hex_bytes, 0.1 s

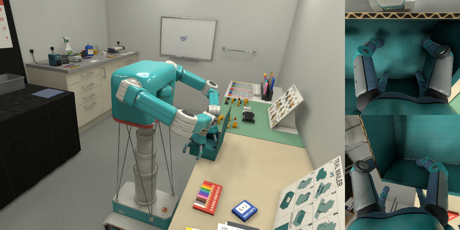R 155 692 1041, -26 97 1, 36 11 -93, 100, tips 0 -57 123, 45 0 124, 0 57 123, -56 0 123. L 277 716 1196, 1 100 0, -37 1 93, 100, tips 0 56 123, 56 0 123, 0 -57 123, -56 0 123. Base. Camera 1511, 2 41 91, 100 -5 0

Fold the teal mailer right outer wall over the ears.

8197E87ED800800800360800800800822800802800800800800800800800800800800800800306800800800800800800800800800800800800800800800
